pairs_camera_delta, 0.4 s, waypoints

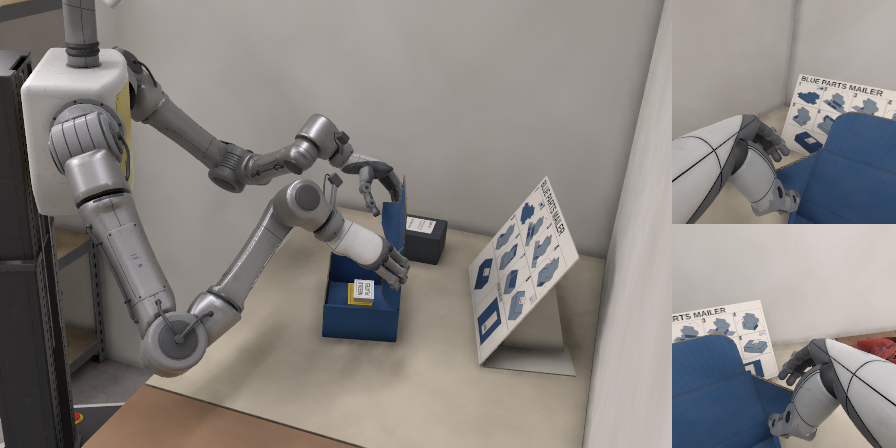R 100 85 1537, 38 51 77, 75 32 -58, 50, tips 13 18 134, 25 84 135, 7 84 136, -12 84 131. L 120 -39 1803, 32 94 -15, -83 20 -52, 50, tips 13 -17 134, 25 -84 135, 6 -84 135, -11 -84 131. Base. Camera 1696, 5 -90 -43

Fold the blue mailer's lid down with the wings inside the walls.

R: position x=-25 y=+13 z=-39 rotation rx=-2.7 ry=-12.0 rz=-7.4 grip=+1 thumb thumb_x=+0 thumb_y=+0 thumb_z=+0 index index_x=+0 index_y=+0 index_z=+0 middle middle_x=+0 middle_y=+0 middle_z=+0 ring ring_x=+0 ring_y=+0 ring_z=+0 | L: position x=-20 y=-23 z=+39 rotation rx=+2.7 ry=+13.4 rz=+4.4 grip=+1 thumb thumb_x=+0 thumb_y=+0 thumb_z=+0 index index_x=+0 index_y=+0 index_z=+0 middle middle_x=+0 middle_y=+0 middle_z=+0 | base forward=+0 left=+0 turn_left=+0.0
